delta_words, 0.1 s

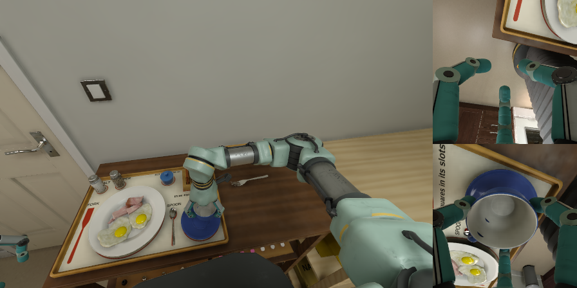R -38 556 307, 1 100 0, 1 0 -100, 75, tips 0 -50 147, 38 21 146, -38 21 146. L -479 463 106, 0 100 1, 60 0 80, 44, tips 0 30 147, 26 -15 147, -26 -15 147. Base. Head -15 40. Camera 651, 0 64 76, 100 0 0

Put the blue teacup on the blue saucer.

R left 21 down 6 near 7 tipaway 0 close 15t500512499i482491496m519490496 L right 0 tipaway 0t500500500i500500500m500500500 B500500500 E500500
